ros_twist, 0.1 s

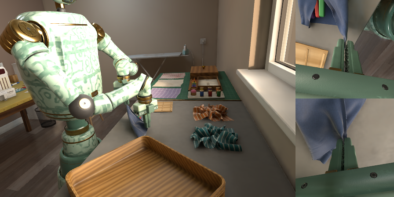R 409 1 32, 1 0 -100, 59 81 0, 2. L 260 123 101, 0 0 -100, -98 -22 0, 4. Base. Camera 670 -792 454, -28 90 -33, 96 27 -8

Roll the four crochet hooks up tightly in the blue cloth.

right_twist: {linear: {x: -0.037, y: -0.057, z: 0.067}, angular: {x: -0.03, y: 0.00, z: -0.35}}
right_gripper: {position: 0.000}
left_twist: {linear: {x: -0.004, y: -0.007, z: -0.007}, angular: {x: 0.00, y: 0.00, z: 0.00}}
left_gripper: {position: 0.006}
cmd_vel: {linear: {x: 0.000, y: 0.000}, angular: {z: 0.00}}
